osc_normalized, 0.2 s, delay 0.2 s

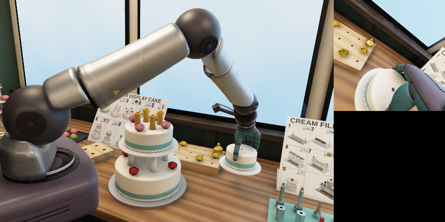R 717 -12 949, -10 -4 -99, 93 34 -10, 96, tips 16 -16 121, 21 111 121, 4 107 124, -13 103 122, -28 103 103. Base. Camera -14 -501 1343, 59 76 -28, 80 -60 4

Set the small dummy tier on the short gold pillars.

[-0.139, 0.119, 0.224, -0.001, -0.006, 0.011, -0.97, 0.000, 0.000, 0.000, 0.000, 0.000, 0.000, 0.000, 0.000, 0.000, 0.000, 0.000, 0.000, 0.000, 0.000, 0.000, 0.000, 0.000, 0.000]
